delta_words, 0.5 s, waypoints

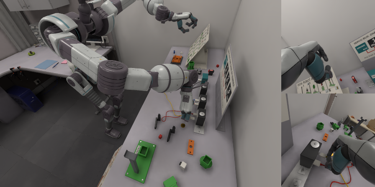R 212 688 499, 9 99 -6, -43 -2 -90, 0, tips 24 48 133, 28 66 135, 9 55 82. L 340 363 1057, 56 82 -14, -79 58 20, 8, tips 24 -38 133, 26 -78 135, 8 -54 93. Base. Camera 1483, -7 67 74, 99 11 0

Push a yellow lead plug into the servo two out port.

R right 12 near 5 tipaway 0t501503498i501497498m500501500 L right 0 close 1t500500500i500500500m500499499 B500500500
